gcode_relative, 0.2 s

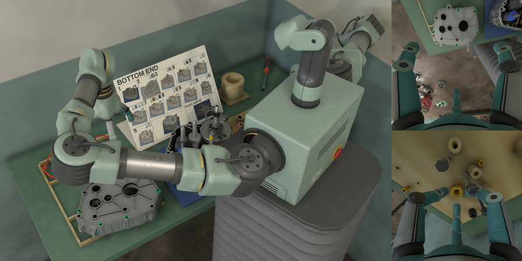R 260 -482 39, 0 0 -100, 1 -100 0, 37, tips 0 -27 146, 23 14 147, -23 13 146. L 465 259 402, 0 0 -100, 0 -100 0, 142, tips 0 82 147, 71 -41 147, -71 -41 147. Base. Camera -295 785 1295, 46 -54 -70, -76 -65 0

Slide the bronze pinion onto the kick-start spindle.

T1 G91 G1 X0.1 Y1.0 Z-0.3 A0.0 B0.0 C0.0 S37.2
